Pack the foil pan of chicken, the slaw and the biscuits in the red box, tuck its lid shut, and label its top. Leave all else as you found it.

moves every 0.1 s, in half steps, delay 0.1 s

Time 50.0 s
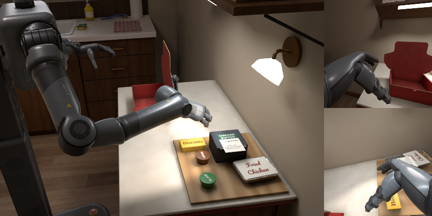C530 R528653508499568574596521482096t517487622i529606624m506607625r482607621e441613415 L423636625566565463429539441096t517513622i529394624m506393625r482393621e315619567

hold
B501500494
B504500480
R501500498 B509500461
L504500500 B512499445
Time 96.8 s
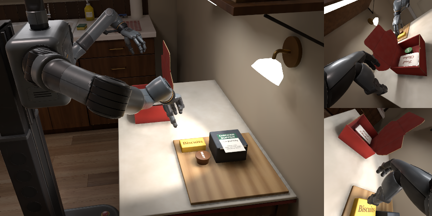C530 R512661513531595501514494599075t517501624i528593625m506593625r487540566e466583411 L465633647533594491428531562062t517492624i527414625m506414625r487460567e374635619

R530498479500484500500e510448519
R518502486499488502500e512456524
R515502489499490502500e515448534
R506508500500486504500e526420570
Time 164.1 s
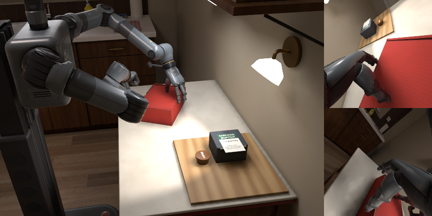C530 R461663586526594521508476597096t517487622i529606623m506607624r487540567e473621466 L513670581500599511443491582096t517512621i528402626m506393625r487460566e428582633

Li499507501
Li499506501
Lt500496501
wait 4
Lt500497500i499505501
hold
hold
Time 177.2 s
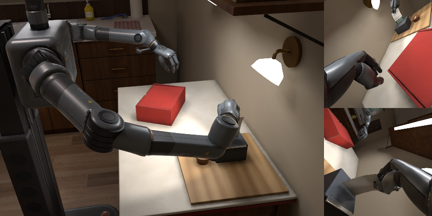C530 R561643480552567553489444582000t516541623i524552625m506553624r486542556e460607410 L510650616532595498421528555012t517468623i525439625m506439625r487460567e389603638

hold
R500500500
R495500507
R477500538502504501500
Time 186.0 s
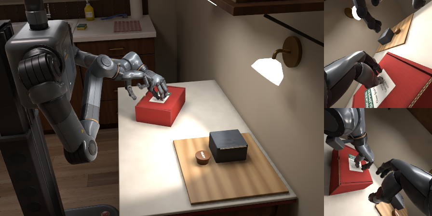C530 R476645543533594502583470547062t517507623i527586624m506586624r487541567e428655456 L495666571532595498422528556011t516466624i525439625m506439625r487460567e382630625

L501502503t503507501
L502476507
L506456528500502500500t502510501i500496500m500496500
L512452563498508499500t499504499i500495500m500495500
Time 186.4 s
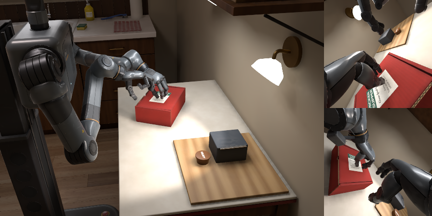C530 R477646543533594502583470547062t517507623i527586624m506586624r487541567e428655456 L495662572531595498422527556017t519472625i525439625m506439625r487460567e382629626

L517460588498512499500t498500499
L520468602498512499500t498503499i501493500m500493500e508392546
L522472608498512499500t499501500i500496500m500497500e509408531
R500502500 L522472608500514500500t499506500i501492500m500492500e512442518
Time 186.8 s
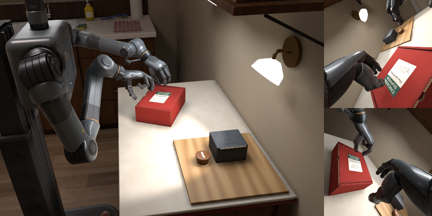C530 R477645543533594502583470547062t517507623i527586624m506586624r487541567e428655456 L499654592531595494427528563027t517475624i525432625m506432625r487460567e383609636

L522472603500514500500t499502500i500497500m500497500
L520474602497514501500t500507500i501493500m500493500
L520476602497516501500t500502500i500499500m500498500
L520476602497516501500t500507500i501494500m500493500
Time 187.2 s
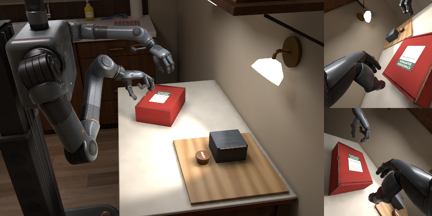C530 R476645543533594502583470547062t517507623i527586624m506586624r487541567e428655456 L504648615530595490434528570038t517480624i526426625m506426625r487460567e386603638

L517480582500512500500t500510500i501490500m500490500
L508490540500506500500t500511500i501489500m500489500
hold
hold
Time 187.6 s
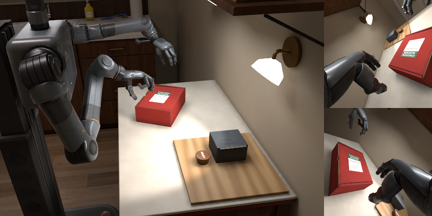C530 R477646543533594502583470547062t517507623i527586624m506586624r487541567e428655456 L507645629530595487440529574058t517490624i527416625m506415625r487460567e394607638

hold
hold
hold
hold
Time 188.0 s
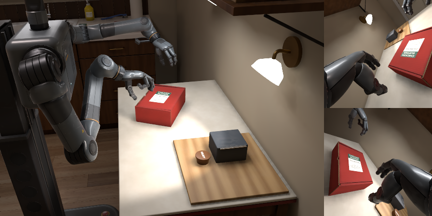C530 R477646543533594502583470547062t517507623i527586624m506586624r487541567e428655456 L507645629530595487439529574062t517492624i527414625m506414625r487460567e394607638

L501500498
hold
hold
hold
hold
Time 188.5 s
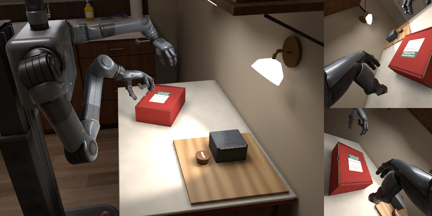C530 R477646543533594502583470547062t517507623i527586624m506586624r487541567e428655456 L507645629530595487439529574062t517492624i527414625m506414625r487460567e394607638

L500500500
hold
hold
hold
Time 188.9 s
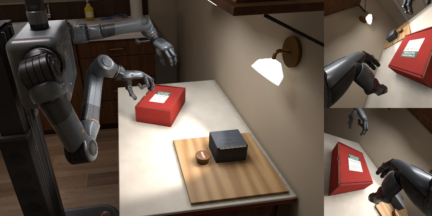C530 R477646543533594502583470547062t517507623i527586624m506586624r487541567e428655456 L507645629530595487439529574062t517492624i527414625m506414625r487460567e394607637

hold
hold
hold
hold
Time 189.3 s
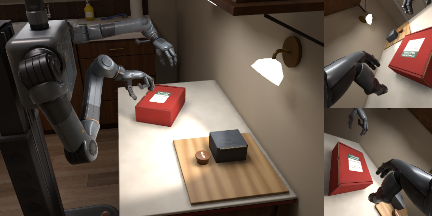C530 R477646543533594502583470547062t517507623i527586624m506586624r487541567e428655456 L507645629530595487439529574062t517492624i527414625m506414625r487460567e394607637

done
